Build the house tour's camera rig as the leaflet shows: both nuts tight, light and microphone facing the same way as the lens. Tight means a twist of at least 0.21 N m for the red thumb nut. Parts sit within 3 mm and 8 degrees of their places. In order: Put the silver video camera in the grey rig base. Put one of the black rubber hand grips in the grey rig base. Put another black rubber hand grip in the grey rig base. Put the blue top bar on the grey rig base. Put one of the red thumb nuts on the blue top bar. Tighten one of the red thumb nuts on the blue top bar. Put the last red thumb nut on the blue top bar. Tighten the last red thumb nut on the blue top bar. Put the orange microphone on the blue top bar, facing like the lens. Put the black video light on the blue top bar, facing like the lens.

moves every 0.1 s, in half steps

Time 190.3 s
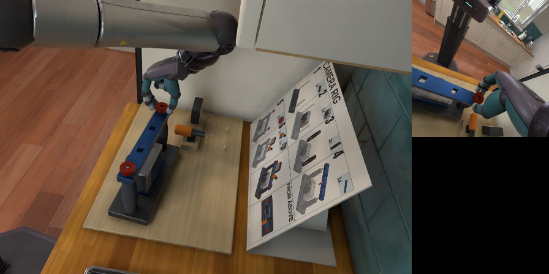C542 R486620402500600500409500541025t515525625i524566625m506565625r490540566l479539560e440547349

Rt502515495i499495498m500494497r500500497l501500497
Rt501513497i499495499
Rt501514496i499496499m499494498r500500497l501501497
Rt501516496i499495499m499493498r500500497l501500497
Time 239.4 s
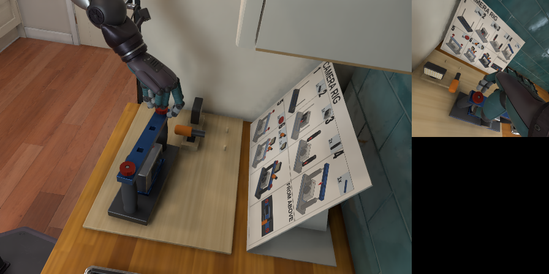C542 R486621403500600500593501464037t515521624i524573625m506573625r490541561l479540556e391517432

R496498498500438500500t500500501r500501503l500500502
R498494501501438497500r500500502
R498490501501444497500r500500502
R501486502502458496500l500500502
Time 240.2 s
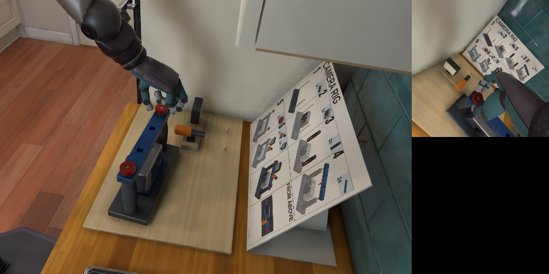C542 R486621403500600500600500506037t515521625i524573625m506574625r490540566l479539560e404499393

R496498498500500500500
hold
hold
hold
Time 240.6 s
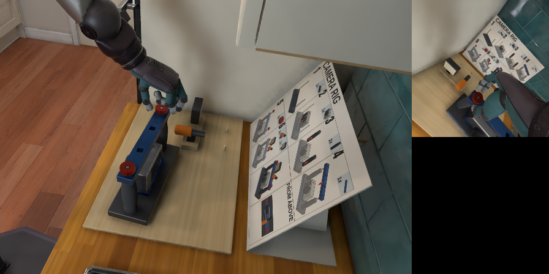C542 R486621403500600500600500506037t515521625i524573625m506574625r490540566l479539560e404499393

Rt500506500i500496501m501495500
hold
Rt500506500i500496500m500495500
Rt500505500i500494500m500495500
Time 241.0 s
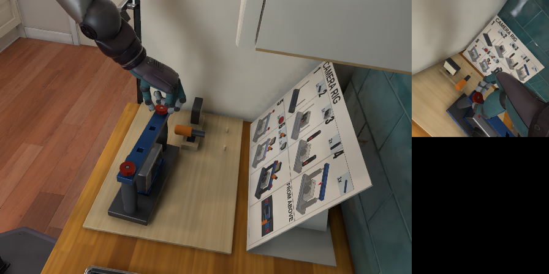C542 R486621403500600500600500506027t515526625i524569625m506568625r490540566l479539560e404499393

Rt500505500i500494500m500495500
Rt500500499i500495500m500495500
Rt500507498i500496499m500497499
Rt502523493i498490497m499491496r500500498l500500498
Rt504536485i497484494m499485492r500500497
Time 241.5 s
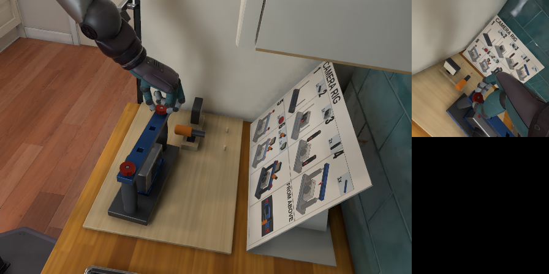C542 R486621403500600500600500506022t515528624i524564626m506565625r490540565l479539559e404499393

Rt504539482i497481493m499482492l501500497
Rt504538482i497480492r500500497l501501497
R499498498m500482492r500500497
Rr500500497l500500498
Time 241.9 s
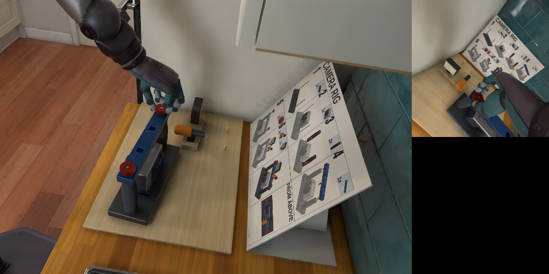C542 R486621403500600500600500506019t516530624i523564625m506565625r490540561l479540555e404499393

Rr500500497l500500498
hold
Rr500501497l500501498
hold
R499500498500502500500
R498500497500512500500r499501499l500501498
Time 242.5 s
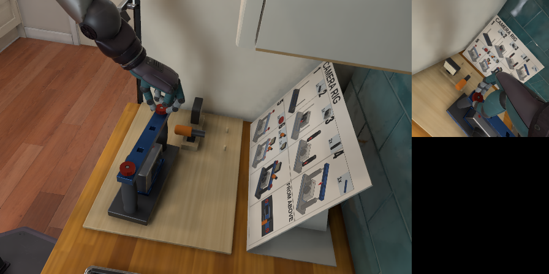C542 R486621403500600500600500506020t516530624i523564625m507565625r490541557l479540553e404499394

R498500497500522500500
R496500498500532500500
R498500497500536500500r500502499
R497500495500540500500
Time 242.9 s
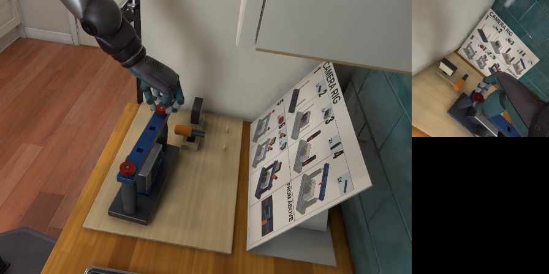C542 R486621403500600501600500493019t513530624i523564625m507565625r490542556l478541551e401502406

R497500495500540500500e451572646
R495498493499540498500
R497498492499538498500
R497498492499530498500t511537483i497482493m498480491
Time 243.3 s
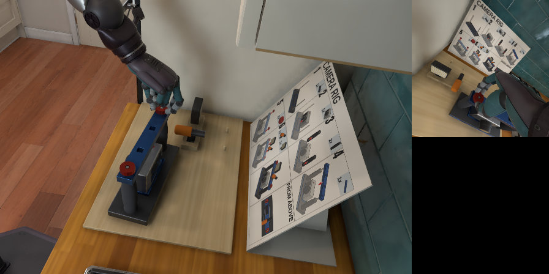C542 R486621403500600501596500473019t509531624i524563625m508566625r490543556l478541551e393512426

hold
hold
Rt513537482
hold
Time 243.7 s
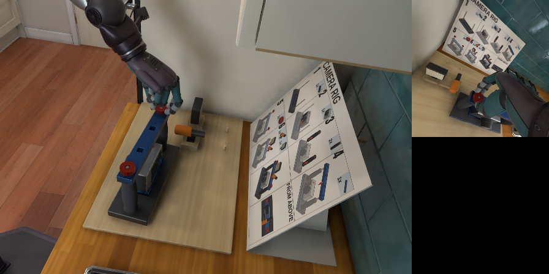C542 R486621403500600501594500466019t510530624i524563625m507566625r490543556l478541551e391517432

hold
R496498491498508501500t513537482
R497498492500516500500
R497498492500522500500
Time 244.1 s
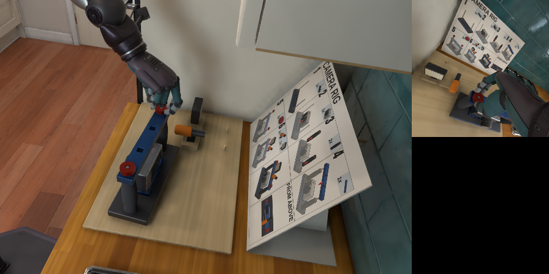C542 R486621403500600501593500464019t512530624i524563625m507566625r490543556l478541551e390519434

R497498492500524500500t513538482
hold
hold
hold
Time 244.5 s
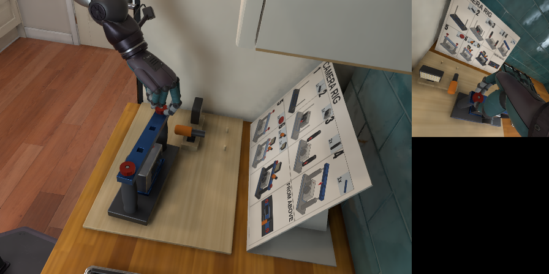C542 R486621403500600501590500456019t512530624i524563625m507566625r490543556l478541551e388524439

Rt514538482
hold
hold
Rt508521493i498490497m499489496
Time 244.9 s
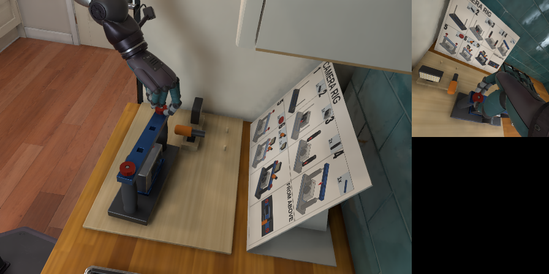C542 R486621403500600501589500455019t512530624i524563625m507565625r490543556l478541551e388525439

Rt499500500i500499500m500500501
Rt500498500i500502500m500502500
Rt500497500i500504500m500504500
Rt501490499i500510499m500511499r500499502l500499501
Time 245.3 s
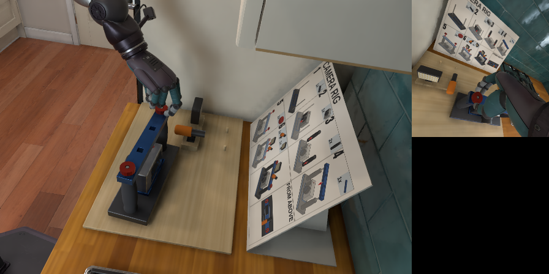C542 R486621402500600501589500455026t512526624i525567625m507569625r490543556l478541551e388525440

Rt502490500i499511500m500507500r500500504l501498505
Rt503493500i499506500m499503500r500499504
Rt502499500r500497504
Rr500498504l500500502
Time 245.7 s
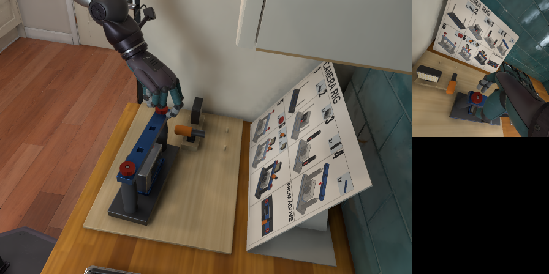C542 R486621402500600500589500454041t515518624i524575625m506574625r490541561l479539556e388525440

Rt500502500i500499500r500499504l500500502
Rr500500504
Rr500500502l500500502
Rr500500502
Rl500500502
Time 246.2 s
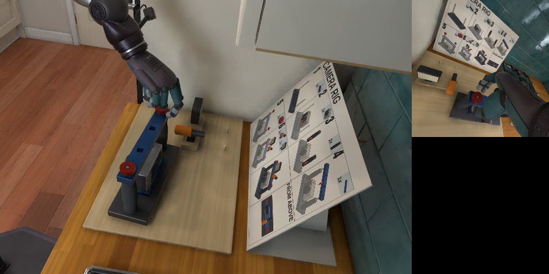C542 R486621402500600500589500454039t515520624i524574625m506574625r490540566l478539559e388525440

hold
R497500499500492500500l501500501
R498500501500478500500
R498500501500462500500
R497500499500452500500
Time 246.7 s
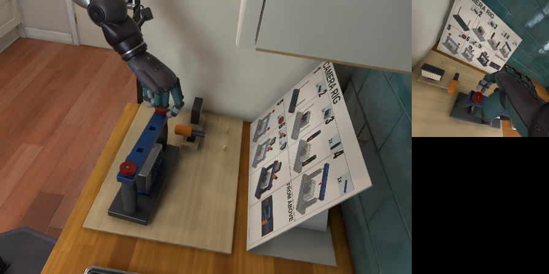C542 R486621403500600500592500462039t515520624i524574625m506574625r490540566l479539560e390520435

R496498498500448500500
R497496499500448500500
R497494499499450498500
R500494500501450497500
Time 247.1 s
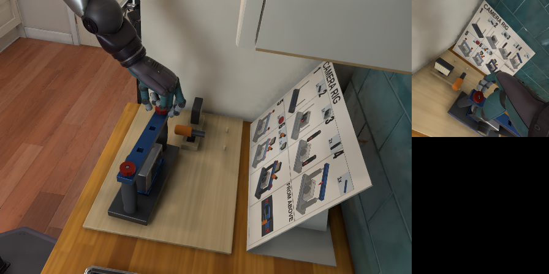C542 R486622402499600500599501488039t515520624i524574625m506574625r490540566l479539560e399505413

R500490500501460497500
R500490500501472497500
hold
R497496502502494499500
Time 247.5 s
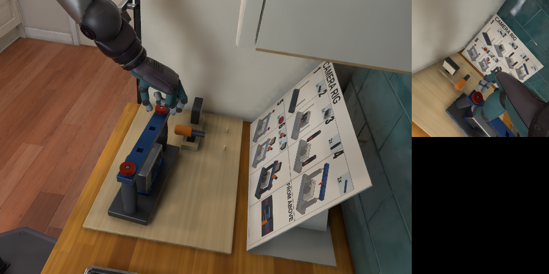C542 R486621403500600500600500506039t515520624i524574625m506574625r490540566l479539560e404499395

hold
hold
hold
hold
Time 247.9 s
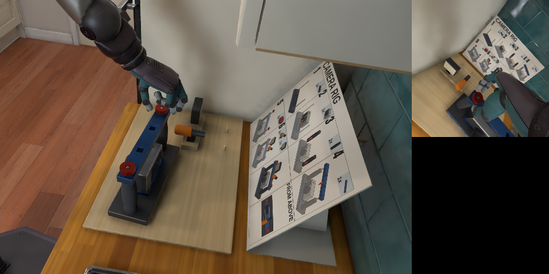C542 R486621403500600500600500507039t515520624i524574625m506574625r490540566l479539560e405499393

Rt500504500i500495500m500495500
hold
Rt500504500m500495500
Rt500504500i500495500m500495500
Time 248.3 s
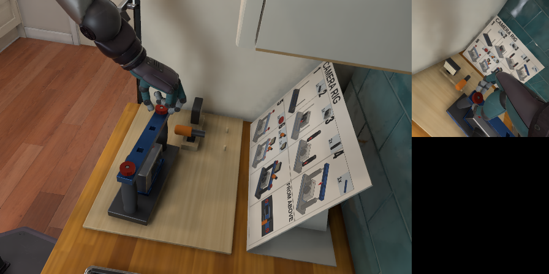C542 R486621403500600500600500507030t515523624i524569625m506569625r490540566l479539560e405499393

Rt500504500m500495500
Rt500504500i500495500m500495500
Rt500504500i500495500m500497500
Rt500501500i500499500m500499499
Rt501515496i499494498m500492497r500500498l500500499
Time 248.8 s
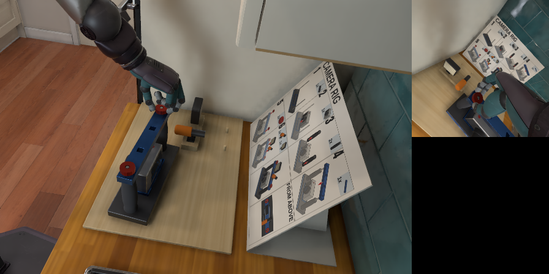C542 R486621403500600500600500507024t515526625i524565626m506565626r490540566l479539560e405499393

Rt503529489i498487495m499486493r500500497l500500497
Rt505538483i497482493m499481491
Rr500500497l501500497
Ri497482493m500481491r500500497
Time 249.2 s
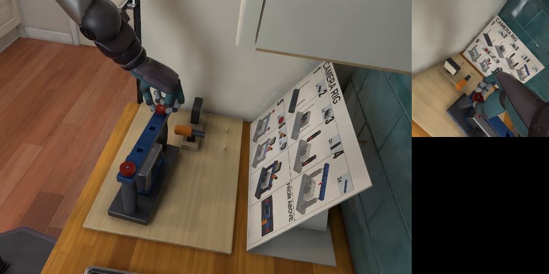C542 R486621403500600500600500507019t514529624i524564625m506564625r490540563l479539557e405499392

Rr500500497l501501498
Rr500500497l500500498
hold
Rr500501497l500500498
hold
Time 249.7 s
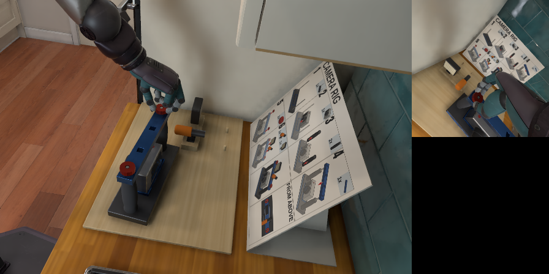C542 R486621403500600500600500507019t515529624i524563625m507564625r490541559l479540553e405499392

hold
R496500498500512500500r499501498l500501499
R496500498500524500500
R496500498500534500500
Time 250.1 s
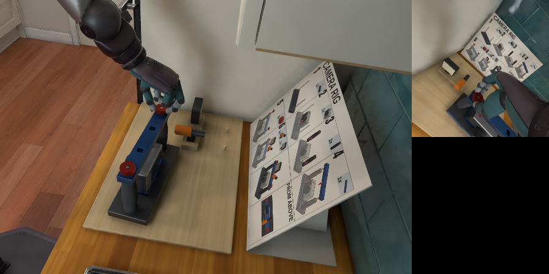C542 R486621403500600501600500502019t514529624i524563625m508564625r490542557l478541552e404500397

R496500498500538500500t506536483m498480491r500501499l500501499
R497498495500540500500
R497498495500540500500t509536484r500501499
R495498493500542500500e446590647
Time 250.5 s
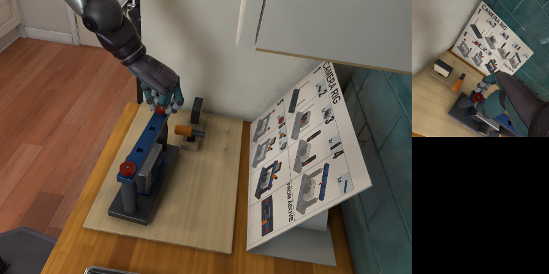C542 R486621403500600501598500480019t510529624i525563625m509565625r490542556l478542551e397507417

R495498493499540498500t512536483m497478490
R495498493499530498500
Rt514536483
Rt515536483m494477489
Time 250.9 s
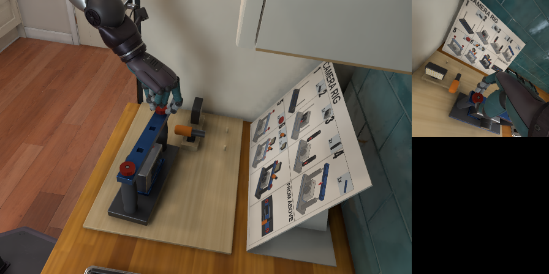C542 R486621403501600501594500467019t509530623i525563625m511565626r490543556l478542551e391517432

R497498495
Rt516537482
Ri496481493m499481491
R497498495500504500500
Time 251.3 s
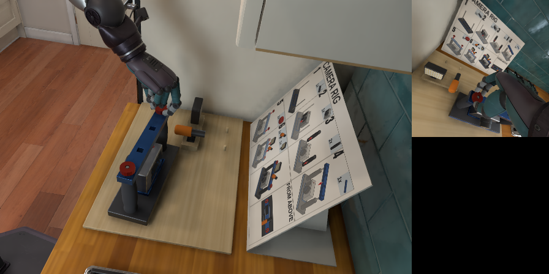C542 R486621402501600500594500466018t514529624i525563625m505563625r490543556l478542551e390518433

R497498495500514500500
R497498495501524502500
R498498497500534500500
R497498495500538500500
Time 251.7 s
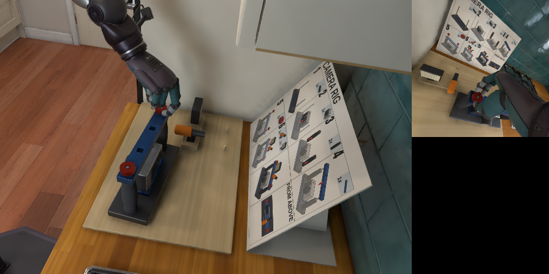C542 R486621402500600501590500456018t514530624i526563625m505563625r490543556l478542551e388523438

R497498495500530500500
hold
hold
hold
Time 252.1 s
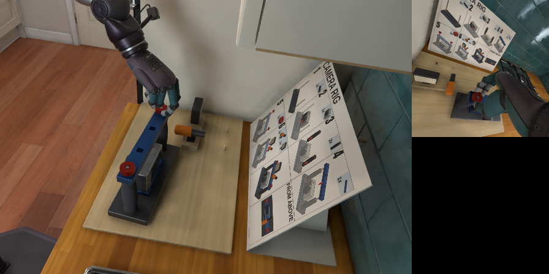C542 R486621402501600501585500448018t514530624i526563625m505563625r490543556l478542551e386531444

hold
Rt512536483i495480492
Rt510528489i496485494m500486493
Rt504510497i498495498m500495498
Rt500499500i500501500m500501500
R497498495t500497500i500503500m500503500
R497498495498502501500t500496500i500505500m500505500
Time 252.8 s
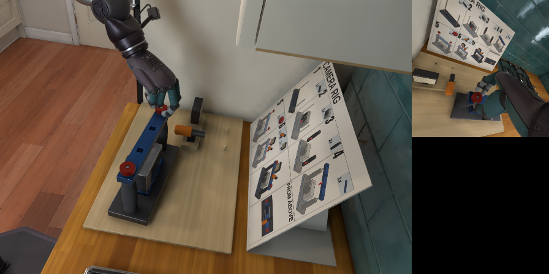C542 R486621402501600501585500447023t513527624i526566625m505565625r490543556l478542551e386531444

Rt501491500i500511500m500510500r500500503l500498504
Rt501492500i499509500m501508500r500499503l500499503
Rt501495500i498504500r500498507l501498506
Rt501500500r500499504
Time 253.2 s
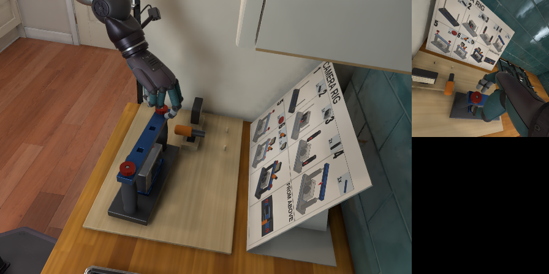C542 R486621402500600500584500446041t515519624i525575625m506574625r490541560l478540555e386532444

Rl500500503
Rr500500502l500500502
Rr500500502
Rr500500502
Rr500500502l501500501
hold
R497494499t500502500i500497500m500497500r500499502
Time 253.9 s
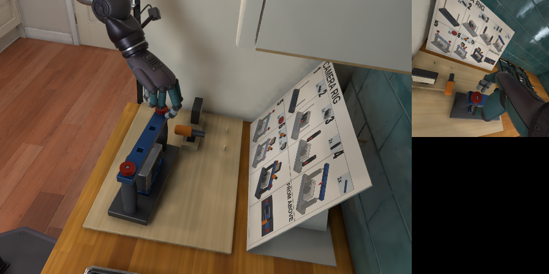C542 R486621402500600500584500446039t515520624i524574625m506574625r490541565l479539559e386532444

R500474500t501509499m500495499r500499500
R504452502500496500500t500502500m500498500r500500501
R517444507499482498500t501511498i499495499m500494498r500500499l500500499e497466482
R529452514499468498500t499497501i500500501m500501501r500500501l500500501
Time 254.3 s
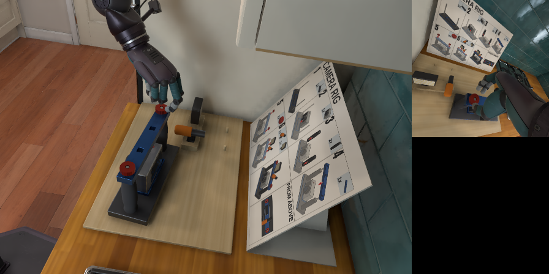C542 R486617402500600500585500447031t516525624i524571625m506571625r490540566l479539559e385530444

R543464519496456498500i500501501r500500501
R548474523496450498500m500503501r500500501l500500501
R550478523496446498500
R549482525496446498500r500500499
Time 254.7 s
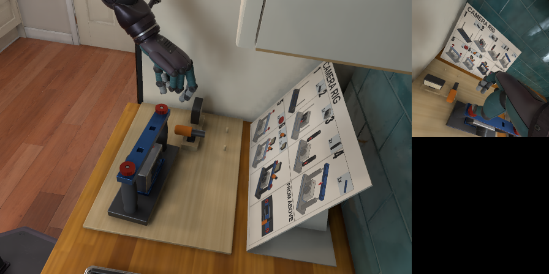C542 R494611406501600498596499470033t515522625i523571626m506571625r490540567l479539560e390520435

R546484524498446497500
R542486525498446497500
R539488524498446497500e550454414
R535492522497448495500e548462415
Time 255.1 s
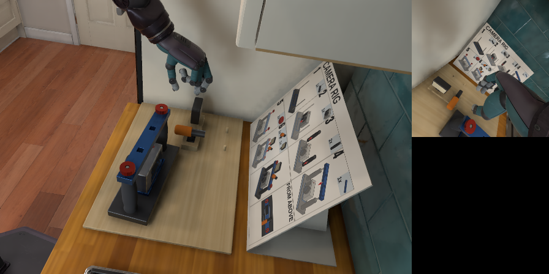C542 R501610410502600497600498499034t515522625i523571626m506571625r490540566l479539560e398511422

R532494522497448495500
R528500522497446495500
R524502520498446497500
R521508517496446498500
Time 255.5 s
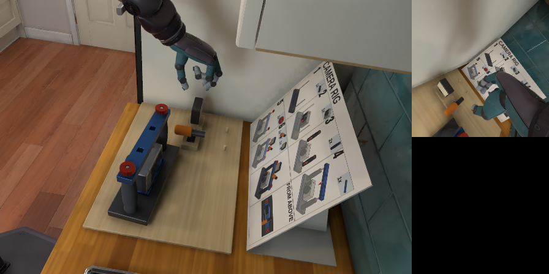C542 R505610413505600496597497523034t515522625i523571626m506571625r490540566l479539560e406507409

R517512515496446498500
R515518514496446498500
R511524512498446497500e548514440
R508526509498446497500e547520445
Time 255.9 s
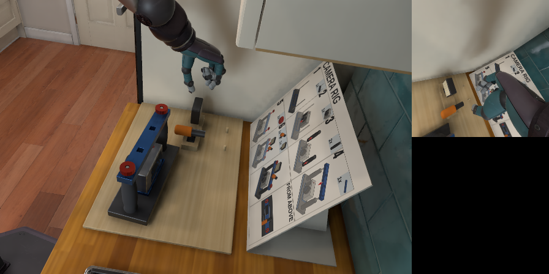C542 R509612416507600495585497552034t515522625i523571626m506571625r490540566l479539560e413508398

R505532507498448497500
R502534503498446497500
R500540500498448497500
R498542497498446497500
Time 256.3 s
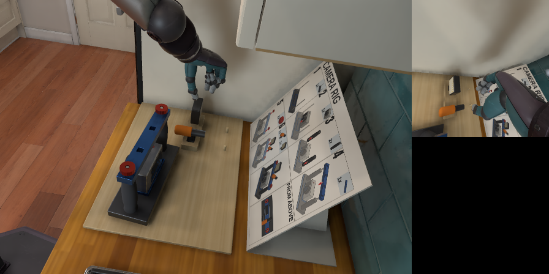C542 R510618417510599495567497574034t515522625i523571626m506571625r490540566l479539560e420511391

R494546492496446498500
R490550490496446498500
R489552488496446498500
R487556485496448498500e543550478
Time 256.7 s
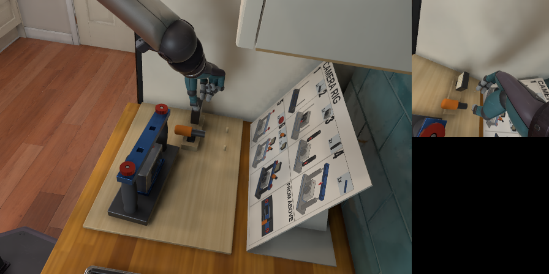C542 R509624416512599496547498588034t515522625i523571626m506571625r490540566l479539560e427517385

R487556485496448498500e541552482
R489552484496452498500e536552485
R491540487499464498500e528542488
R492524491500478500500
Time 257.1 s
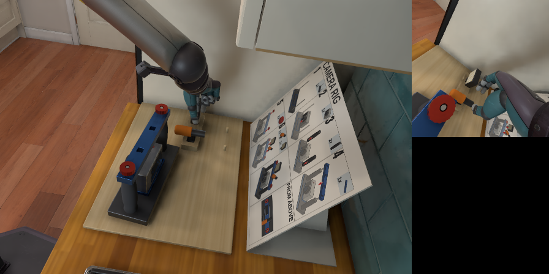C542 R508634414514599498519500598034t515522625i523571626m506571625r490540566l479539560e432524382

hold
R496502498500496500500
hold
hold
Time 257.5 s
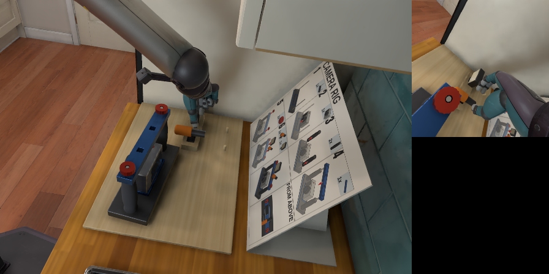C542 R508635413514599498515500599034t515522625i523571626m506571625r490540566l479539560e433526382

R501526497500498500500
R505552497
R507568495
R508564497
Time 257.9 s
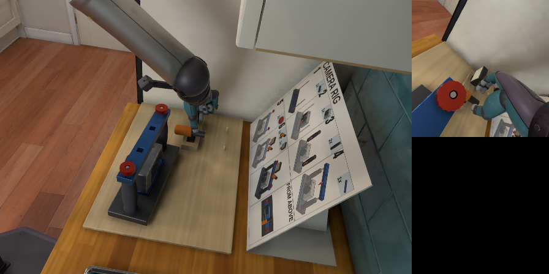C542 R508639413514599498514500599034t515522625i523571626m506571625r490540566l479539560e436530382

R505544497
R501526497
R499512498
hold
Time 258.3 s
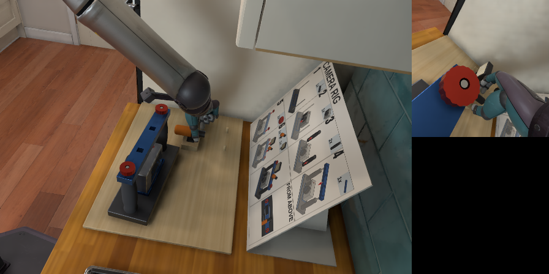C542 R509647413514599498514500599034t515522625i523571626m506571625r490540566l479539560e438535381

hold
hold
hold
Rt500506500i500494500m500495500
hold
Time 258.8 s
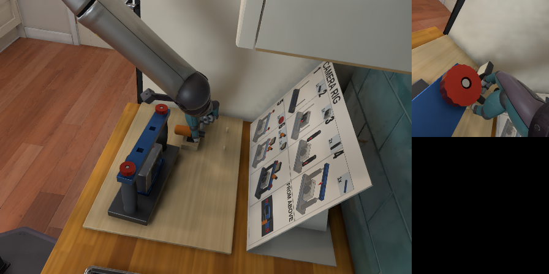C542 R509647413514599498514500599028t515525625i524568626m506569625r490540566l479539560e438535381

Rt500506500i500493500m500495500
Rt500505500i500493500m500495500
Rt500505500i500493500m500495500
Rt500505500i500493500m500495500
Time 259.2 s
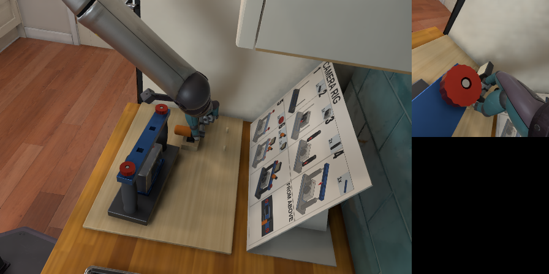C542 R509647413514599498514500599016t515530625i524561626m506563625r490540566l479539560e438535381

Rt500500499i500498499m500495500
Rt500502500i500497499m500499500
Rt501511497i499493498m500497498r500500499l500500499
Rt502520494i498489497m500494497r500500497l501500497
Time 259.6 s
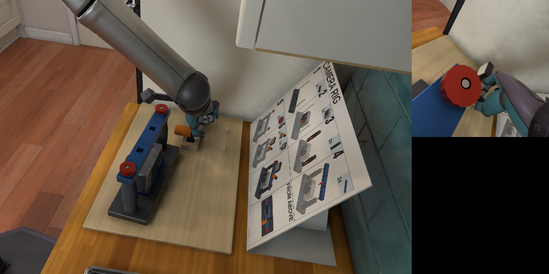C542 R509647413514599498514500599015t515531625i524560626m506561625r490540565l478539560e438535381

Rt502525491i497486495m499491495
Rt502523492r500500497l501501497
Rm499490496r500500497l501500497
hold
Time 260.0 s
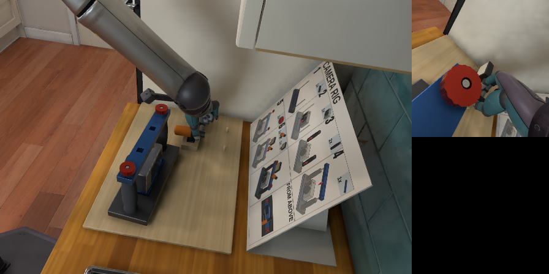C542 R509647413514599498514500599013t514532624i523560626m506560625r490540561l479540556e438535381

Rr500500497l500500498
hold
Rt503523492m500491496r500501497l500500498
hold
Rr500501498l500501498
R497490499
R497478499
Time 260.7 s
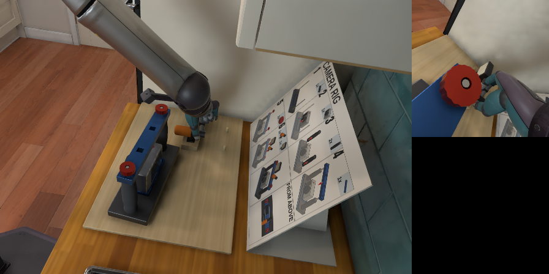C542 R509647413514599498514500599013t515532625i523560626m506560625r490541557l479540552e438535381

R497460499r499501499l500501499
R496446498
R495424496
R494398495r500502499e466440511
